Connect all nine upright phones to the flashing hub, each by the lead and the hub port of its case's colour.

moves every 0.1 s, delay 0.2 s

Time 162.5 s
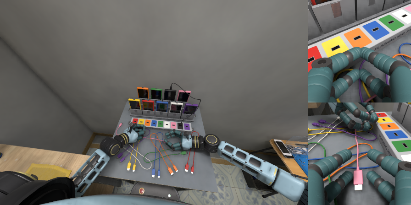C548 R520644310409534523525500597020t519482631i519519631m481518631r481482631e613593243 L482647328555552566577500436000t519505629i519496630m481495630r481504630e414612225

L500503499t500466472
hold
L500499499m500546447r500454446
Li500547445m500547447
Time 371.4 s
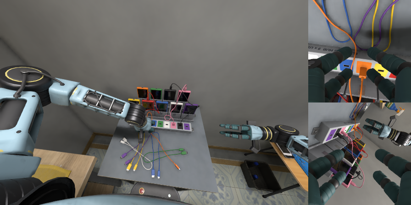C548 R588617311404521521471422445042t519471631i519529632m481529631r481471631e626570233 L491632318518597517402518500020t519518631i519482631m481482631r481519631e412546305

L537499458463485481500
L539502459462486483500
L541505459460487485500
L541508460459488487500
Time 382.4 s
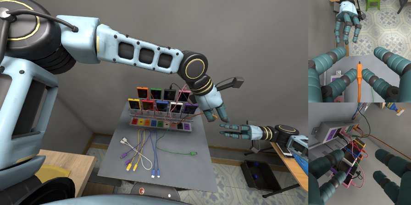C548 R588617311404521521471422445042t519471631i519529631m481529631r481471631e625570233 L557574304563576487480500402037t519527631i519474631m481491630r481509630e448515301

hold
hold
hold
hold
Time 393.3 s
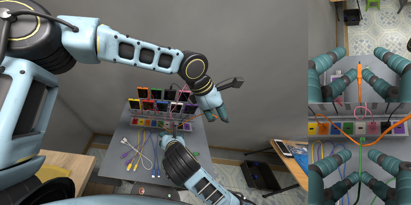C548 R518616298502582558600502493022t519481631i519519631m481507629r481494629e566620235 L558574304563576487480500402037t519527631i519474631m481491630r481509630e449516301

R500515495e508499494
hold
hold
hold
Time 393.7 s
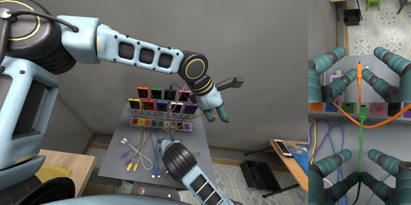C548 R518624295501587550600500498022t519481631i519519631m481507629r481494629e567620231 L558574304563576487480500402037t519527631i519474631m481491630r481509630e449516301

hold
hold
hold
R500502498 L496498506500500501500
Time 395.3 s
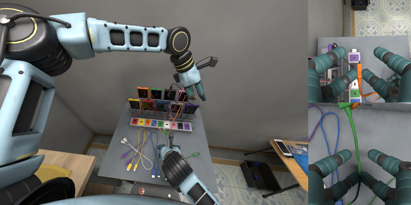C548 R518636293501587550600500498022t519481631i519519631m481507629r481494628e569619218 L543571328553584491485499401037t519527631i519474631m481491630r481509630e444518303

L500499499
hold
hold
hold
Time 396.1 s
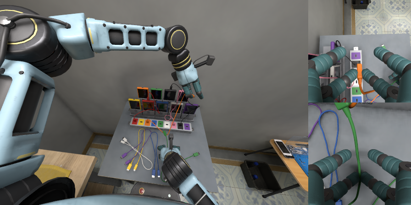C548 R518636292501587550600500498022t519481631i519519631m481507629r481494628e569619218 L543571329553584491485499401037t519527631i519474631m481491630r481509630e443518303

hold
L500499499
L495497499503503500500
L487493499506509500500
L477488500512518499500
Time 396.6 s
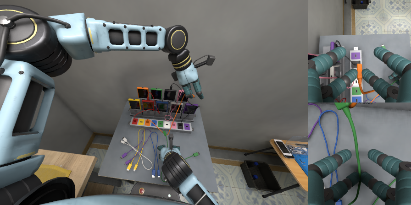C548 R518636292501587550600500498022t519481631i519519631m481507629r481494628e569619218 L543571329553584491485500401037t519527631i519474631m481491630r481509630e443518303

L471484501517527499500e475500498
L468483503521533498500e473502498
L467483505523537499500e474505499
L467485508524538498500e474508500
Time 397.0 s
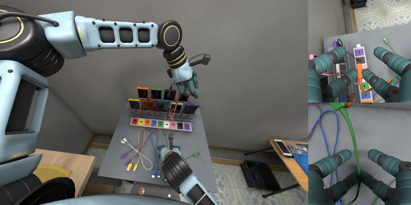C548 R518636292501587550600500498022t519481631i519519631m481507628r481494628e569619218 L535567329552585492464514408037t519527631i519474631m481491630r481510630e435518303

L466488511524538499500e476510500
R500500499 L466491513523538499500e477512500
L465493515523538499500e478513500
L465494517523539499500e480514501
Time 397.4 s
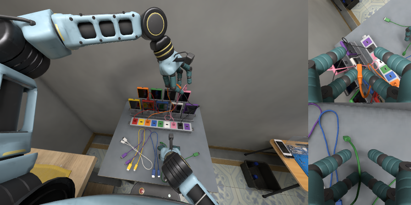C548 R518636292501587550600500498022t519481631i519519631m481507628r481494628e569619218 L524563332551586494430537438038t519527631i519474631m481491630r481510630e426521302

L464497519523539499500e481514500
L464499521523539499500e483514500
L464502523523539499500e484515500
L464504525523539499500e486514500
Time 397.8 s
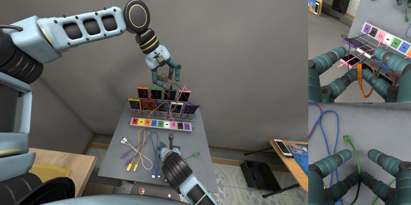C548 R518636292501587550600500498022t519481631i519519631m481507628r481494628e569619218 L512561338550586494414549486038t519527631i519474631m481491630r481510630e420526302

L464507526523539499500
L465509527523538500500
L465511528522538500500
L467514530522539500500
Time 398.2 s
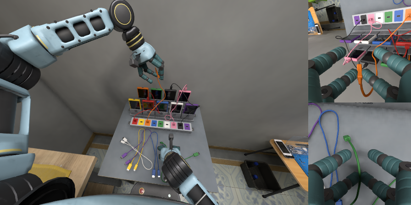C548 R518636292501587550600500498022t519481631i519519631m481507628r481494628e569619218 L500563347549587495420547537038t519527631i519474631m481491630r481510630e415531303

L468517531522539500500
L470521531523539500500e501515505
L471524531523539500500e503513505
L474528531522539500500e506513505
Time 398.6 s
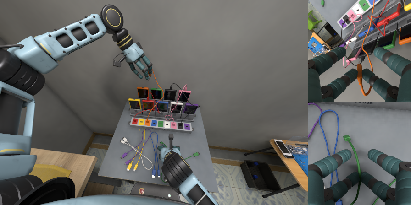C548 R518636292502587550600500498022t519481631i519519631m481507628r481494628e569619218 L489568358547588495447533578038t519527631i519474631m481491630r481510630e414537304

L477533532522540500500
L481541531520536500500
L486550530517530500500
L493553525513521501500
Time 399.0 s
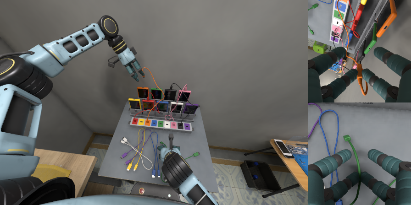C548 R518636292502587550600500498022t519481631i519519631m481507628r481494628e569619218 L480577369546589496489510599038t519527631i519474631m481491630r481510630e417542306

L499548518
L503535510504505500500
L503520504
L502508500501500500500
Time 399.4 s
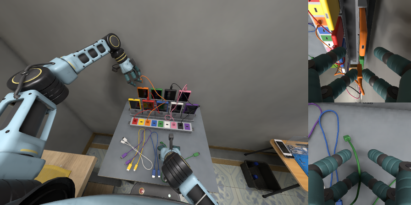C548 R518636292502587550600500498022t519481631i519519631m481507628r481494628e569619217 L477594377545589496512498599038t519527631i519473631m481491630r481510630e422550308

hold
hold
hold
hold
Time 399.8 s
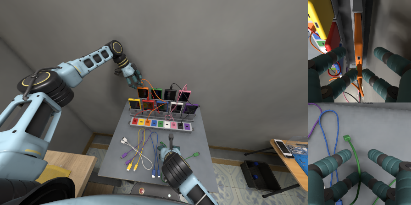C548 R518636292502587550600500498022t519481631i519519631m481507628r481494628e569619218 L477598378545589497513497599038t519527631i519473631m481491630r481510630e422551309

hold
L502498499
hold
hold
hold
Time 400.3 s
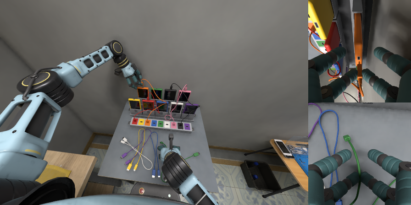C548 R518636292502587550600500498022t519481631i519519631m481507628r481494628e569619218 L478598378545589497513497599038t519527631i519473631m481491630r481510630e423551309

hold
R505502498e504498494
R511505496500498500500e508495487
R517509494500496501500e513493478
R520514493500494500500e515491472
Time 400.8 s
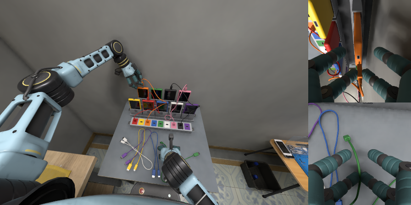C548 R519637292502587550600500498022t519481631i519519631m481507628r481494628e570619216 L478597378545589497513497599038t519527631i519473631m481491630r481510630e423551309

R519519493500492500500e515489472
R516522494501492500500e517489478
R512520496501494500500
R508516498
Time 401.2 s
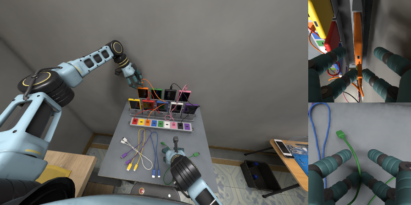C548 R525642290497587550600500505022t519481631i519519631m481507628r481494628e575616207 L478598378545589497513497599038t519527631i519473631m481491630r481510630e423551309

R504510498500498500500
R502505499
hold
hold
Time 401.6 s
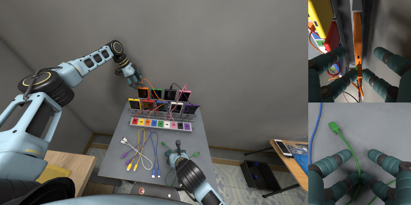C548 R527647290495587550600500509022t519481631i519519631m481507628r481494628e579614205 L478597378545589497513497599038t519527631i519473631m481491630r481510630e423551309

hold
hold
hold
hold
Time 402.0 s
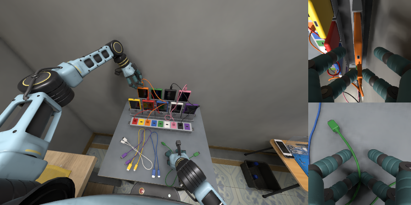C548 R527647290495587550600500510022t519481631i519519631m481507628r481494628e579614205 L478597378545589497513497599038t519527631i519473631m481491630r481510630e423551309

R501500499
hold
hold
hold
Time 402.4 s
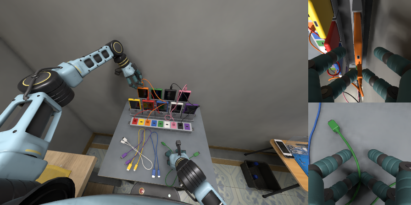C548 R527647290495587550600500510022t519481631i519519631m481507628r481494628e579614205 L478597378545589497513497599038t519527631i519473631m481491630r481510630e423551309

hold
R500500499t500496500i500503500m500513502r500487502
R499501499i500504500m500521503r500478503
Rm500523503r500476503
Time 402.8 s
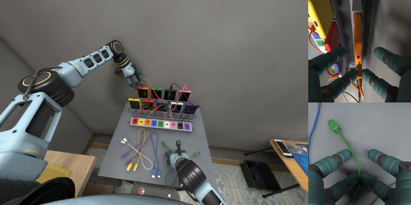C548 R527647290495587550600500510022t519481631i519519631m481507629r481494628e579614205 L478597378545589497513497599038t519527631i519473631m481491630r481510630e423551309

R499500500m500511501r500488501
R500499500m500502500r500498500
R500498500m500497500r500503500
R501496500r500503500
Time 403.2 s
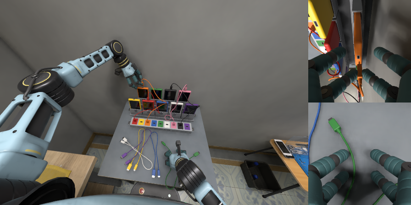C548 R527647290495587550600500510029t519477631i519523631m481526631r481473631e579614205 L478597378545589497513497599038t519527631i519473631m481491630r481510630e423551309

R501491502
R501482505
R501475508e488506510
R501479507e488505507
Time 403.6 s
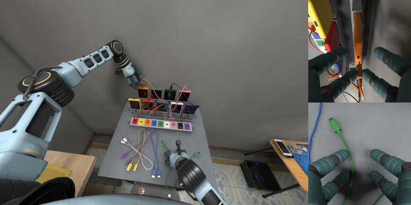C548 R527646290495587550600500510029t519477631i519523631m481524631r481476631e578615206 L478597378545589497513497599038t519527631i519473631m481491630r481510630e423551309

hold
hold
hold
R501499499
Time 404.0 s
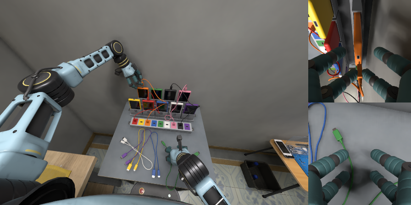C548 R527640293495587550600500510029t519477631i519523631m481523631r481476631e575616208 L478598378545589497513497599038t519527631i519473631m481491630r481510630e423551309

hold
R500497499 L500498498
R500493499e499494501 L500493498e501491500
R500485499e499486501 L500485498e501483500
R500477499e499478501 L500476499e502476501
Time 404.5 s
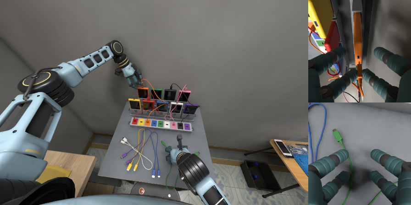C548 R527639293495587550600500510029t519477631i519523631m481523631r481476631e575616208 L478597378545589497513497599038t519527631i519473631m481491630r481510630e422550309

R500470499e498475502 L501469498e503472501
R500468499e498474502 L501467498e503471501
R500468499e499474502 L501468498e502472501
R500471499e500474502 L500471499e502473501
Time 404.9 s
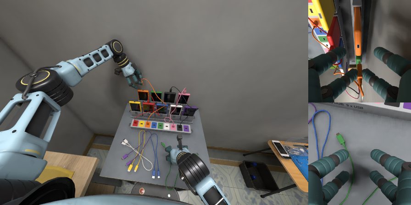C548 R527638293495587550600500510029t519477631i519523631m481523631r481476631e574616208 L478596378545589497513497599038t519527631i519473631m481491630r481510630e422549309

R500473499e500474501 L500473499e502474501
R501474499e500474501 L500473499e502474501
R501475499e500474500 L500474498e502475501
R501474499e500474500 L500474498e502475501
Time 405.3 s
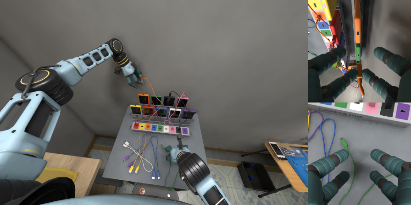C548 R527638293495587550600500510029t519477631i519523631m481523631r481476631e574616209 L478596378545589497513497599038t519527631i519473631m481491630r481510630e423549309

R500474499e500474500 L500474498e502474501
R500476499e500473500 L501476499e502475501
R500482499e502474499 L501481499e502478501
hold
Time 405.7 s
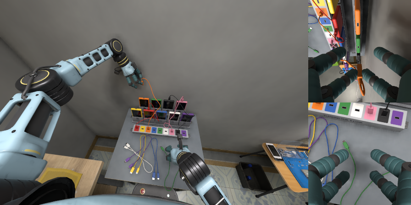C548 R527638293495587550600500510029t519477631i519523631m481523631r481476631e574616208 L478596378545589497513497599038t519527631i519473631m481491630r481510630e422549309

L500495498
hold
hold
R500498499
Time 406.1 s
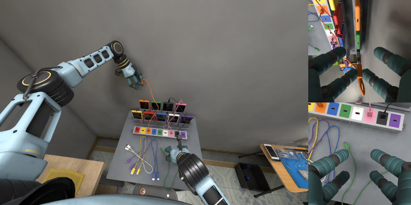C548 R527640293495587550600500510029t519477631i519523631m481523631r481476631e575616208 L478598378545589497513497599038t519527631i519473631m481491630r481510630e422550309

hold
hold
hold
R502500503502499499500
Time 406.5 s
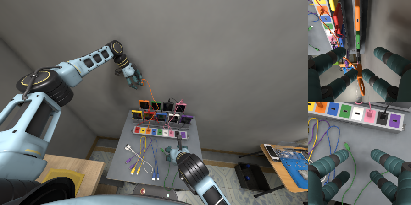C548 R527639293495587550600500510029t519477631i519523631m481523631r481476631e575616208 L478598378545589497513497599038t519527631i519473631m481491630r481510630e422550309

R504501511506497498500e503500502
R508502522510495496500e506499504
R511502532515492494500e509499505
R515500541520489491500e513498507
R519498549525486487500e516498508
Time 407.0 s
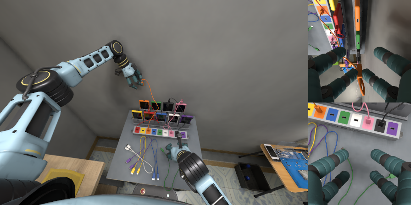C548 R529640299496582557599495514029t519477631i519523631m481523631r481476631e577616209 L478598378545589497513497599038t519527631i519473631m481491630r481510630e422550309

R523494556530483484500e519497509
R527490559533480480500e521495510
R529485559536477476500e524494511
R530480557538474472500e526492512
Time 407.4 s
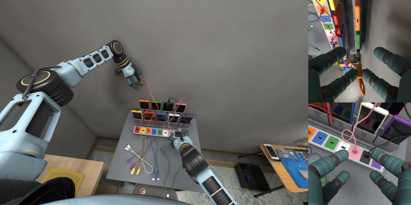C548 R536638318496562579592472527029t519477631i519523631m481523631r481476631e582615212 L478598378545589497513497599038t519527631i519473631m481491630r481510630e422550309

R530476551539471469500e527491513
R530473543539468465500e527489513
R529473532539467463500
R529474521539465461500
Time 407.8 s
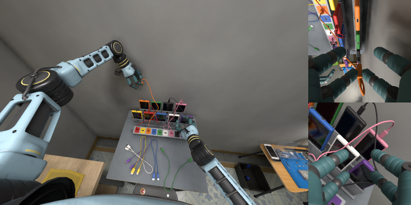C548 R546631336482527595566432532029t519477631i519523631m481523631r481477631e591612216 L478598378545589497513497599038t519527631i519473631m481491630r481510630e422550309

R529479509537464460500e527485514
R531484497534464460500e526484514
R533487486532464462500e525483514
R536490477529465465500
